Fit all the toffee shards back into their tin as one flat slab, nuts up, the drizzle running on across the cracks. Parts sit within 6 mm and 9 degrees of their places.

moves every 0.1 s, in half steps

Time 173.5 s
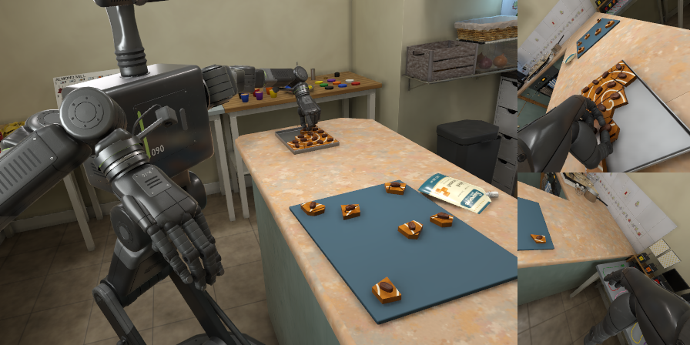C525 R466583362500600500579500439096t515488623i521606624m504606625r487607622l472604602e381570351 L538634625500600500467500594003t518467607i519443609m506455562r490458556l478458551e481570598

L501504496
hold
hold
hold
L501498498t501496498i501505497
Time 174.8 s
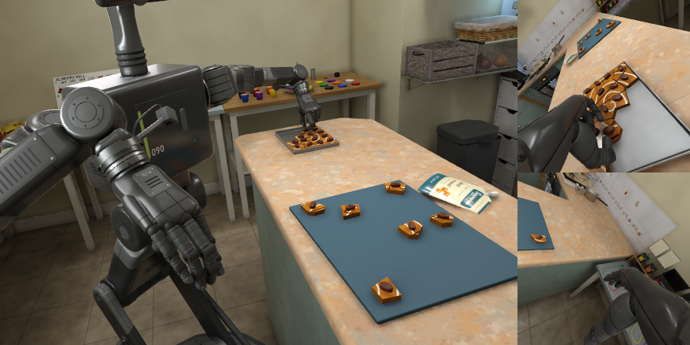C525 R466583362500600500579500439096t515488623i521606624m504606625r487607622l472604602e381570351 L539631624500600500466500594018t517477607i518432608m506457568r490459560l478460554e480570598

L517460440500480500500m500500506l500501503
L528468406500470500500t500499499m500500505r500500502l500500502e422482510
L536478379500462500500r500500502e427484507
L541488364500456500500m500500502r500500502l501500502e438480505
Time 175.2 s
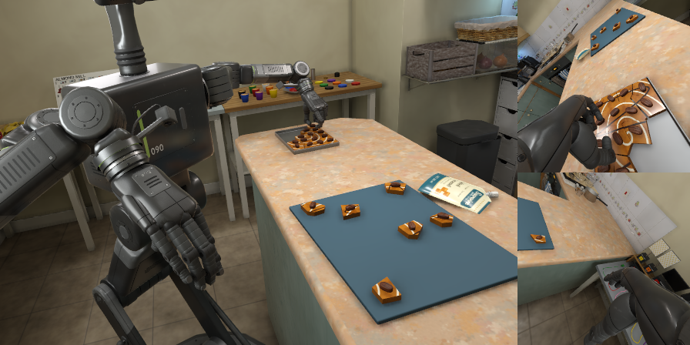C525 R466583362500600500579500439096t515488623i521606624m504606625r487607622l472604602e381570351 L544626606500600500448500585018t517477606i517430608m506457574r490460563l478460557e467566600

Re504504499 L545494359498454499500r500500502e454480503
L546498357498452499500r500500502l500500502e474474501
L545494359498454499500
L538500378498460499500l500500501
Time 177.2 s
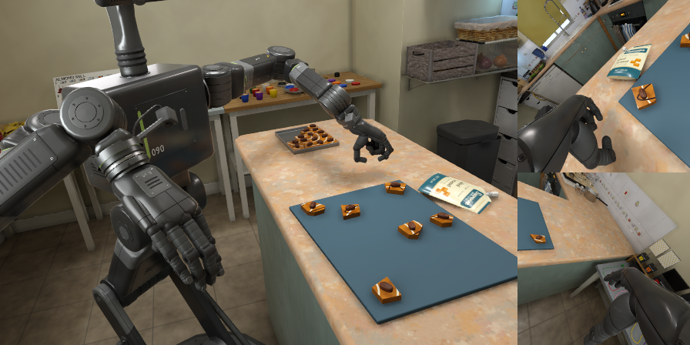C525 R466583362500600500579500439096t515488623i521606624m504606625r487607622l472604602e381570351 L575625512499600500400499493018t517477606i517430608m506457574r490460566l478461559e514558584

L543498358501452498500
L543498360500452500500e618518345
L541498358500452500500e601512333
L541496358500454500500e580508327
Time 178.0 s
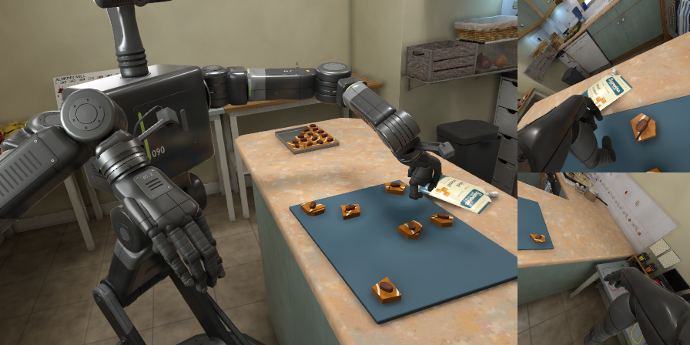C525 R466583362500600500579500439096t515488623i521606624m504606625r487607622l472604602e381570351 L592626459500600500423500436018t517477606i517430608m506457574r490460566l478461559e547564521

L529514398501466498500
L520520435498476499500
L511522464499488497500
L505516491
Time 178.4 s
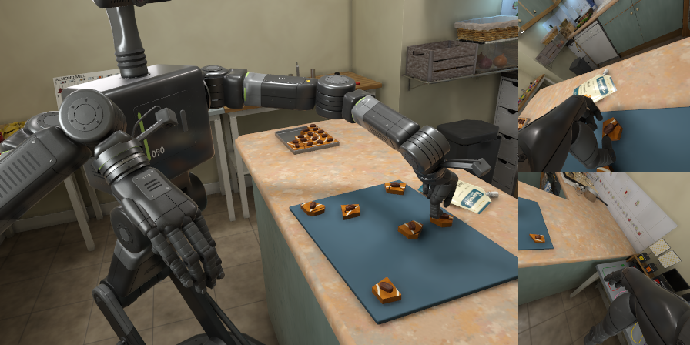C525 R466583362500600500579500439096t515488623i521606624m504606625r487607622l472604602e381570351 L595630446500600500433500426018t517477606i517430608m506457574r490460566l478461559e544568499

hold
L502498505500500500500
hold
L499498502
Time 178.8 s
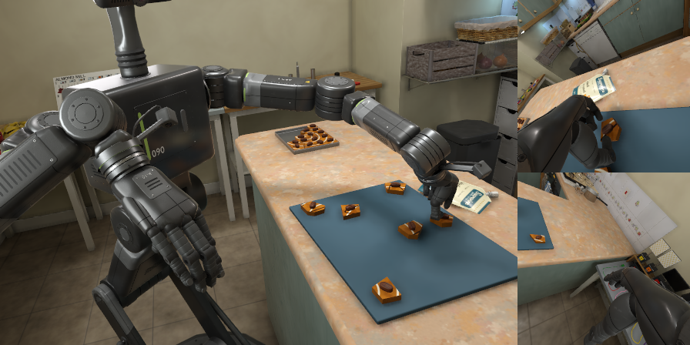C525 R466583362500600500579500439096t515488623i521606624m504606625r487607622l472604602e381570351 L596630447500600500433500426018t517477606i517430608m506457574r490460566l478461559e543569498

L499498502
L502498505
L505496508
L504496508
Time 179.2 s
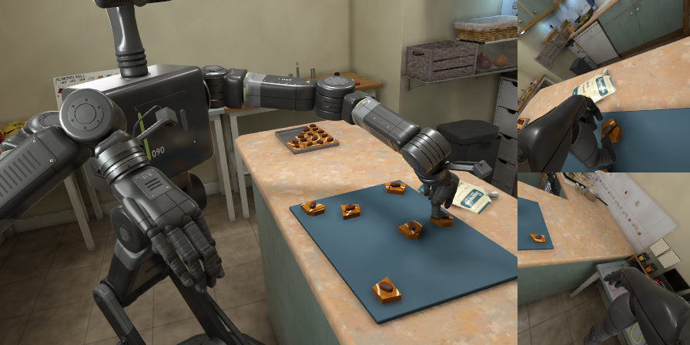C525 R466583362500600500579500439096t515488623i521606624m504606625r487607622l472604602e381570351 L596630447500600500433500426018t517477606i517430608m506457574r490460566l478461559e544569498

hold
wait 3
L499498504
L497500508
hold
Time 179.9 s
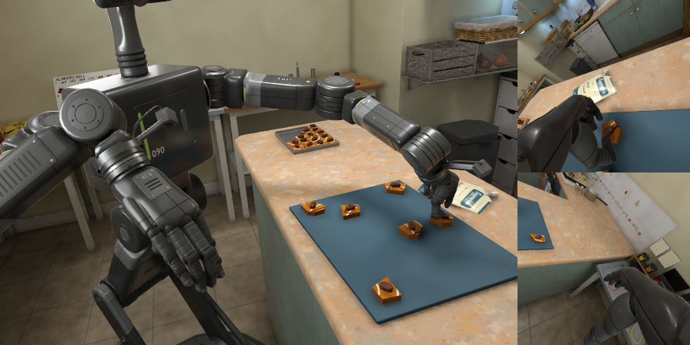C525 R466583362500600500579500439096t515488623i521606624m504606625r487607622l472604602e381570351 L596630448500600500433500426018t517477606i517430608m506457574r490460566l478461559e544569499

hold
hold
L497508501t500499500i500501500
L497518501t500495500i500505500
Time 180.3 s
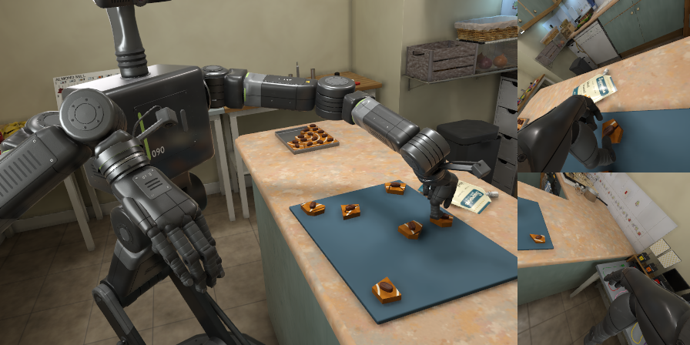C525 R466583362500600500579500439096t515488623i521606624m504606625r487607622l472604602e381570351 L596631448500600500433500426017t517476606i517430608m506457574r490460566l478461559e544569499

L497518501
L499508502i500505500
Li501505500
Lt501499500i501505500
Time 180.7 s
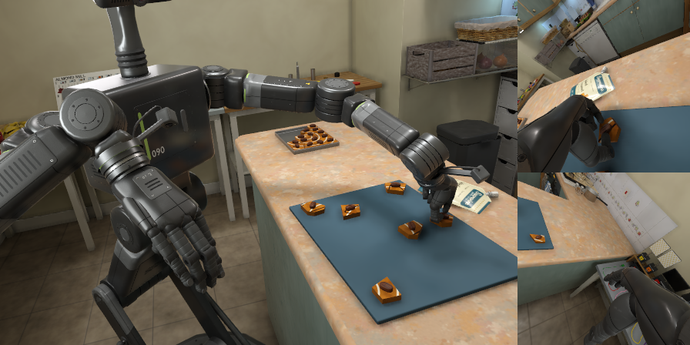C525 R466583362500600500579500439096t515488623i521606624m504606625r487607622l472604602e381570351 L596633448500600500433500426009t517471606i518437608m506457574r490460566l478461559e544570499

Lt501498500i501505500
Lt500497500i500505500
Lt499496500i500505500
Lt500496500i501505500
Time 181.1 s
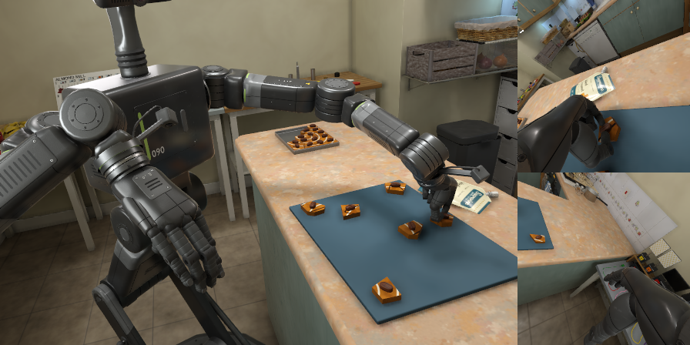C525 R466583362500600500579500439096t515488623i521606624m504606625r487607622l472604602e381570351 L596633448500600500433500426004t517468607i518442608m506457574r490460566l478461559e544570499

Lt500499500i500501500
L499492502t501498498i501503497m500500499
L499482502t501495497i501506496m500500497r500500497l501500498
L495468515498496499500t501493496i501507495
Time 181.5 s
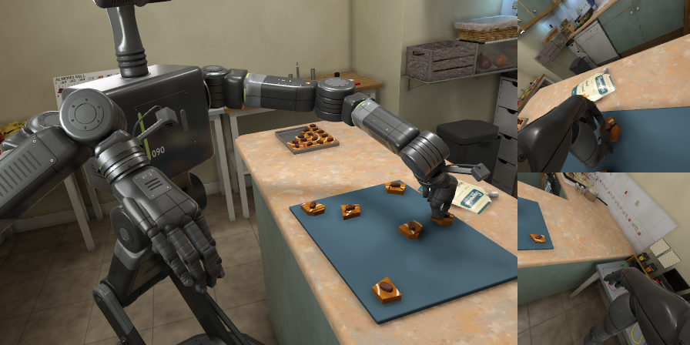C525 R466583362500600500579500439096t515488623i521606624m504606625r487607622l472604602e381570351 L596632448500600500433500426002t518467606i519443608m506457572r490460564l479460558e544570499

L486456539498492499500i501507496m500500497r500500497l501499497e513472547
L473456575500486500500t500493496i501509496m500500497r500500497
L461466607500480500500i502509496m500500497l501500498
L451482629499476502500m500500497r500500497l500500498
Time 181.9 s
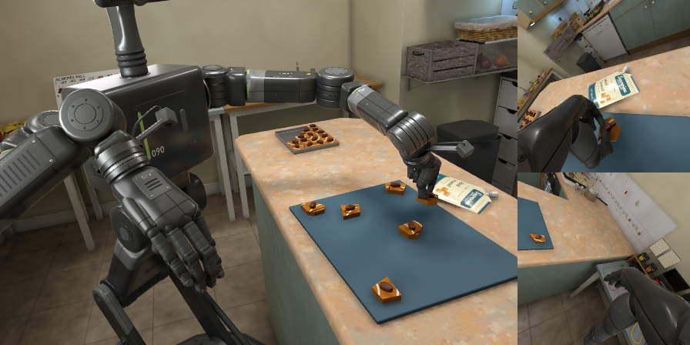C525 R466583362500600500579500439096t515488623i521606624m504606625r487607622l472604602e381570351 L590625462501600500441500419002t518467607i519443609m506456568r490460561l479460555e546565512

L447492638499474502500
L447498640501474503500m500500497r500499497l500500498e488498626
L445500640501474503500e480496620
L447498638502474501500i501509495m500500497r500499498l500499498e471490619
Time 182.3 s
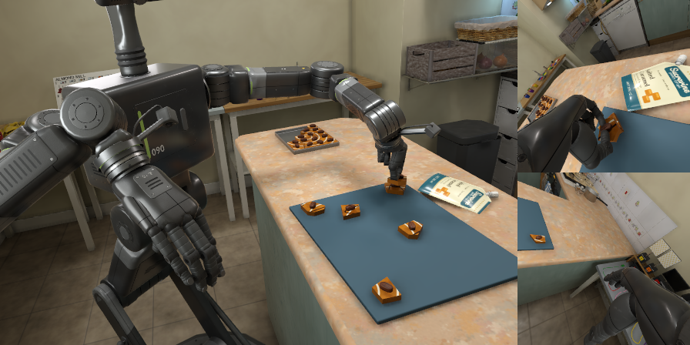C525 R466583362500600500579500439096t515488623i521606624m504606625r487607622l472604602e381570351 L580624489500600499455500411002t518467606i519443609m506456565r490459558l479460553e544565537

L446500638500474500500e463488619
L445500640502474501500
L443498639499474502500m500499499r500499499l500499499
L446498638499474502500
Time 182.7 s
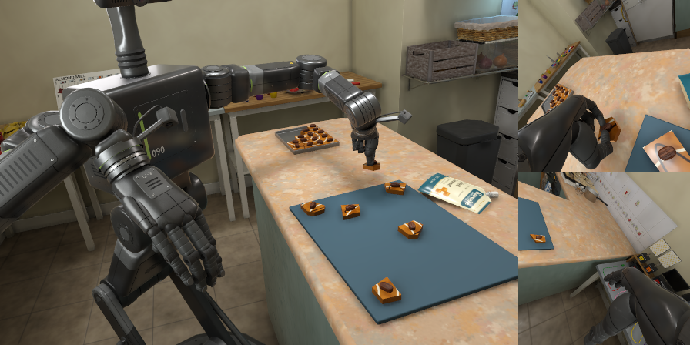C525 R466583362500600500579500439096t515488623i521606624m504606625r487607622l472604602e381571351 L570624515501600499471499404002t518467606i519443609m506456563r490458557l478458552e536563559

L445500640501472503500
L447498634502474501500
L444498635502474501500
L444498635500474500500
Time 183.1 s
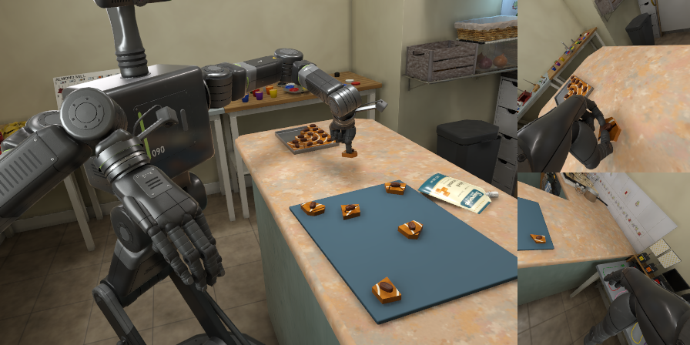C525 R466583362500600500579500439096t515488623i521606624m504606625r487607622l472604602e381570351 L559624541500600500488500401002t518467606i519443609m506455563r490458556l478458551e520559579

L445498633500474500500
L445498633502474501500
L445498633502474501500e395470555
L445498633502474501500e394472546
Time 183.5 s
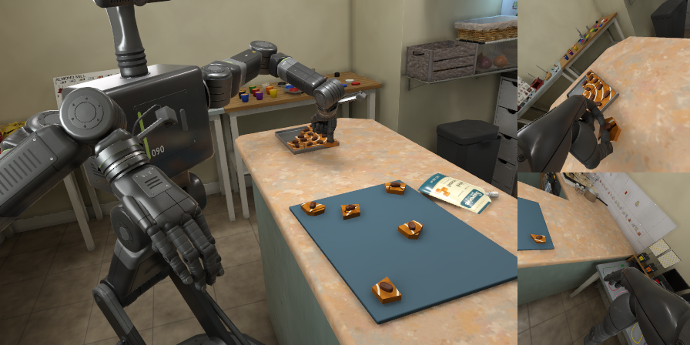C525 R466583362500600500579500439096t515488623i521606624m504606625r487607622l472604602e381570351 L549624567500600500505500400002t518467606i519443609m506455563r490458556l478458551e500553592

L445498633500474500500e393474537
L444500631499474502500e395474530
L443498633500474500500e401476521
L444498631500474500500e412480513
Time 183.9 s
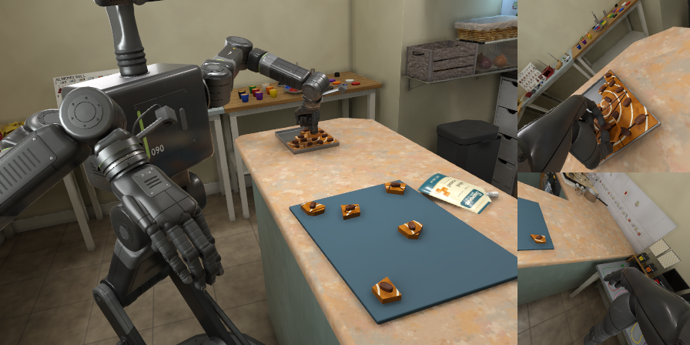C525 R466583362500600500579500439096t515488623i521606624m504606625r487607622l472604602e381570351 L538624593500600499522499403002t518467606i519443609m506455563r490458556l478458551e479548599

L446500629502476501500e425482507
L450504620502476501500e439490503
L457510601502480501500
L469516574500486500500
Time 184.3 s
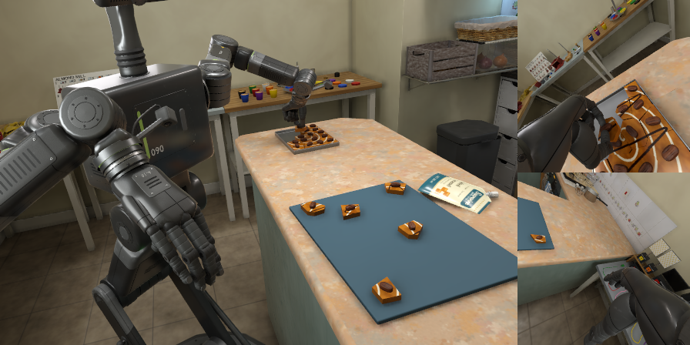C525 R466583362500600500579500439096t515488623i521606624m504606625r487607622l472604602e381570351 L528626615500600499536499407002t518467606i519443609m506455563r490458556l478458551e467546600

L482518544502492501500
L493514519
L499508502
hold
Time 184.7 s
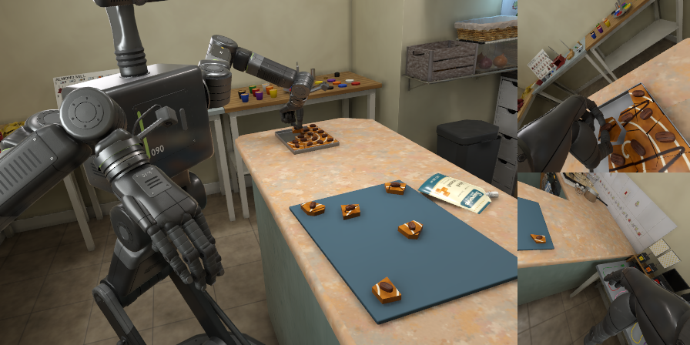C525 R466583362500600500579500439096t515488623i521606624m504606625r487607622l472604602e381570351 L527629620500600500539500408002t518467606i519443609m506455563r490458556l478458551e466546600

hold
Lt501493497r500499499
hold
hold
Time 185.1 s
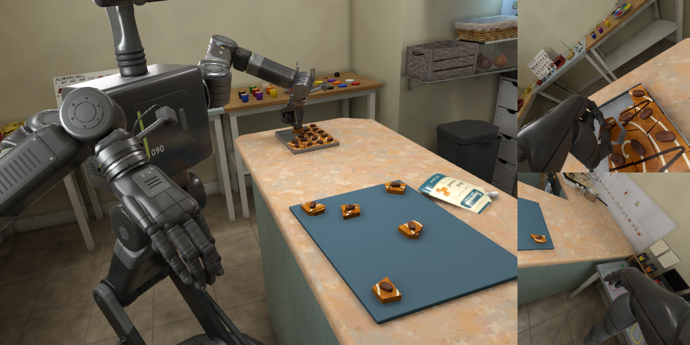C525 R466583362500600500579500439096t515488623i521606624m504606625r487607622l472604602e381570351 L527629619500600500539500408002t518467607i519443609m506455563r490457556l478458551e466546600

L501496496
L502496494
hold
hold
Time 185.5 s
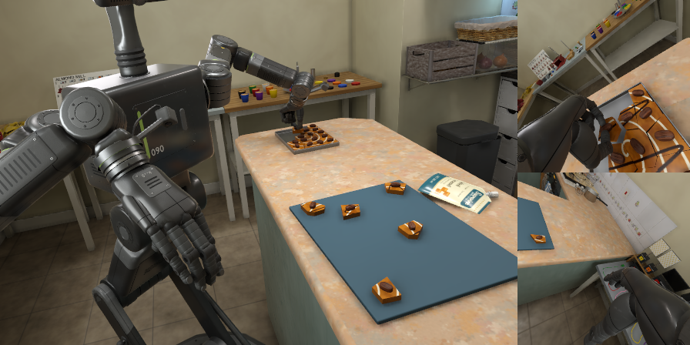C525 R466583362500600500579500439096t515488623i521606624m504606625r487607622l472604602e381570351 L527629619500600500539500408002t518467607i519443609m506455563r490457556l478458551e466546600

hold
L501504496500490500500
L502510494500482500500
L504518495500484500500
L503518497
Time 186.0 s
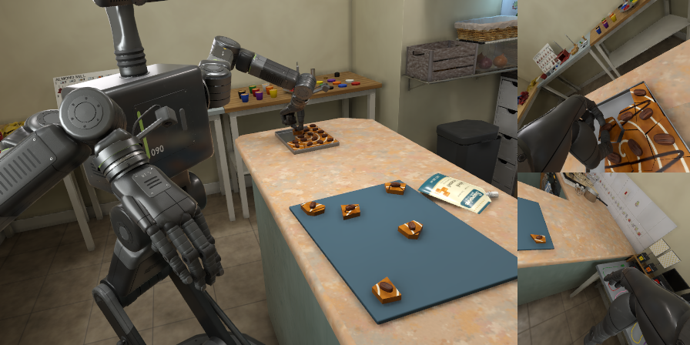C525 R466583362500600500579500439096t515488623i521606624m504606625r487607622l472604602e381570351 L527631619500600500546500411002t518467607i519443609m506455563r490457556l478458551e469547600

L503516497
L504512495
L506508496
L506504496
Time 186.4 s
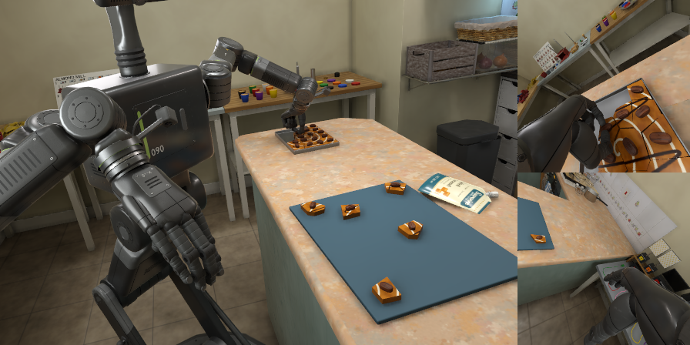C525 R466583362500600500579500439096t515488623i521606624m504606625r487607622l472604602e381570351 L528634618500600500546500411002t518467607i519443609m506455563r490457556l478458551e471549600

L503502497
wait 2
Lt501496498i501505497
L499500497t499500500i500501500
Lt500501500i500499500
L501498498t500502500i500498500
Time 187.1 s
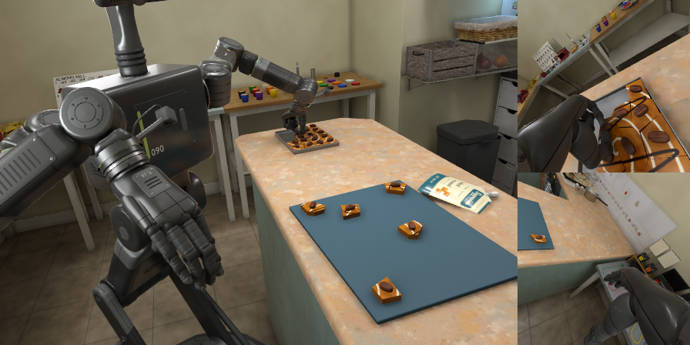C525 R466583362500600500579500439096t515488623i521606624m504606625r487607622l472604602e381570351 L528635618500600500546500411003t518467607i519442609m506455563r490457556l478458551e471549600

L501496498t500503501i500497500
L501492498t500504501i500497500
L501482498t499509501i498491500m500501504r500501504l501502502
L502470494501502498500t499510500i498490499m500500506l500501503
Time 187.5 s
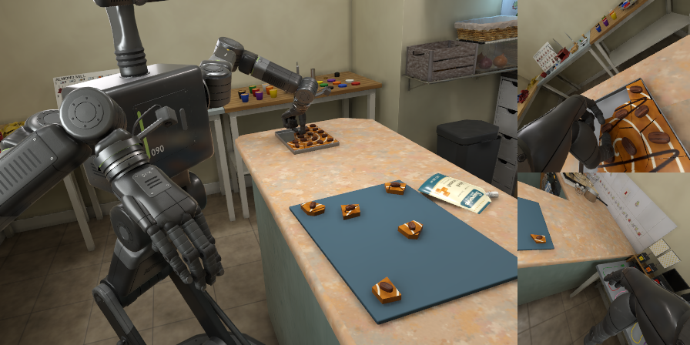C525 R466583362500600500579500439096t515488623i521606624m504606625r487607622l472604602e381570351 L528634618500600500546500411011t518473608i519437609m506456564r490457557l478458552e471548600

L512462483501514498500t499505499m500500507r500502507l501502505
L522464468500530500500t499500498m500500506l500501504e487490500
L538470448500548500500t500498499m500501505r499499503e496492499
L549478435500562500500r500500502l500500502e505492498
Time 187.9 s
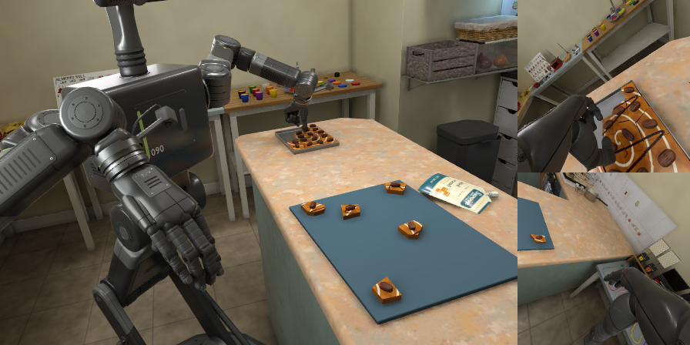C525 R466583362500600500579500439096t515488623i521606624m504606625r487607622l472604602e381570351 L532627613500600500530500405019t517477606i517430608m506456572r490459563l478460557e469546600

L556486427500570500500m500500502r500500502e507492498
L558492423500572500500l501500502
L556496422500572500500r500501501
L556498422500572500500r500501501
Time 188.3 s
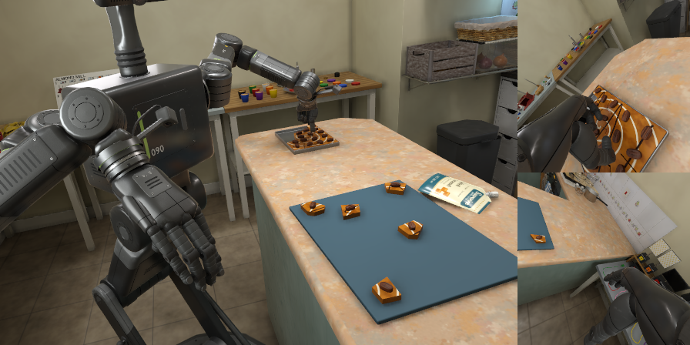C525 R466583362500600500579500439096t515488623i521606624m504606625r487607622l472604602e381570351 L543626600500600500484500401018t517476606i517430608m506457574r490459565l479460559e471545599

L554498422500574500500
L552498423501572498500
L550498420501572498500
L548498420498572499500e513504498
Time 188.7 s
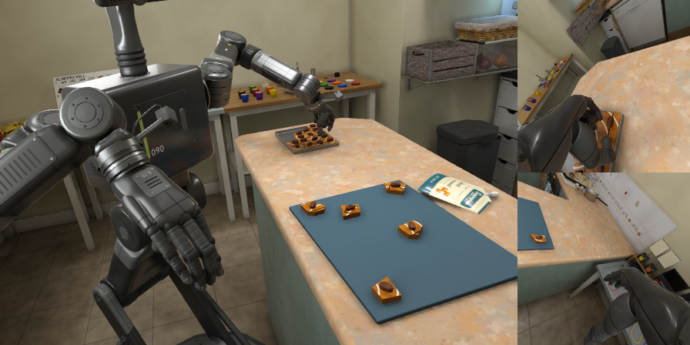C525 R466583362500600500579500439096t515488623i521606624m504606625r487607622l472604602e381570351 L553626585500600501440501420018t517476606i517430608m506456574r490460566l479460559e474543599

L547498419498574499500
L546498421500572500500
L544498420500572500500
L543498416500572500500
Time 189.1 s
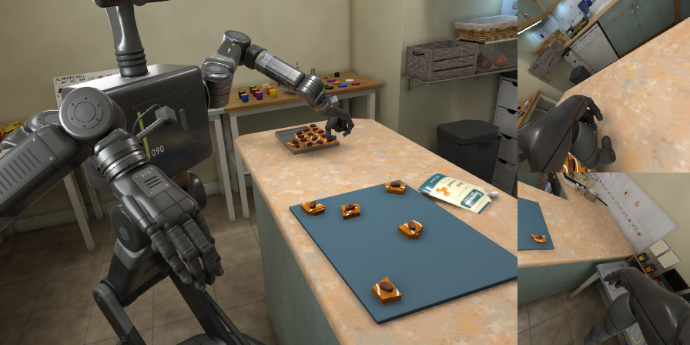C525 R466583362500600500579500439096t515488623i521606624m504606625r487607622l472604602e381570351 L561626570500600500409500458018t517476606i517430608m506456574r490460566l479460559e479544598

L539498416498572499500
L535498415498572499500
L535498417500572500500e542498490
L533498414501574498500
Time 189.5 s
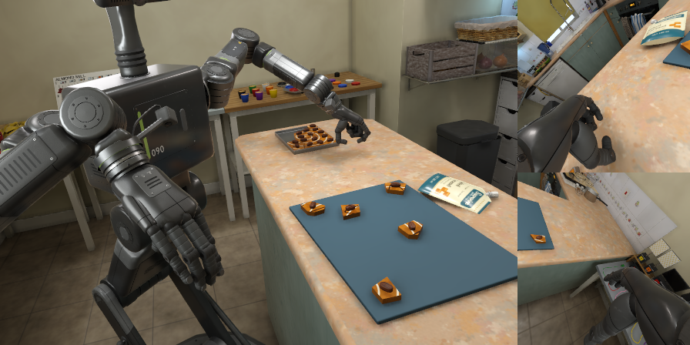C525 R466583362500600500579500439096t515488623i521606624m504606625r487607622l472604602e381570351 L569626554499600500400499505018t517476606i517430608m506456574r490460566l479460559e487543596

L532498414499574497500
L528498410498574499500
L526498412500572500500
L523498408500574500500
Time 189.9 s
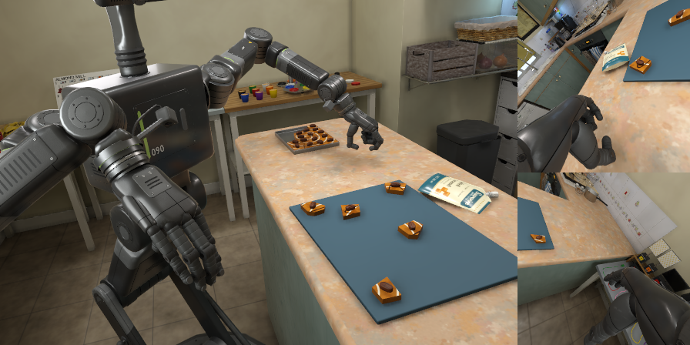C525 R466583362500600500579500439096t515488623i521606624m504606625r487607622l472604602e381570351 L574626538500600500414500550018t517476606i517430608m506456574r490460566l479460559e498543592

L520498409500574500500
L518498409500574500500
L516498408501574498500
L515498406501574498500
